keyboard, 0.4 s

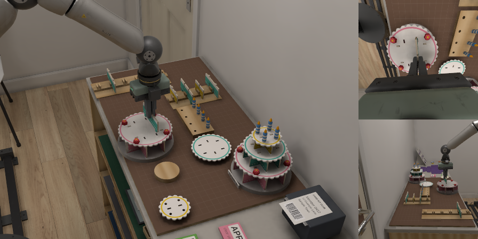R -80 877 1146, -1 100 0, 90 1 44, 3. Base. Camera 1004, 1 62 79, 100 -1 0

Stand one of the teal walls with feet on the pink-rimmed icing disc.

> f6 x3
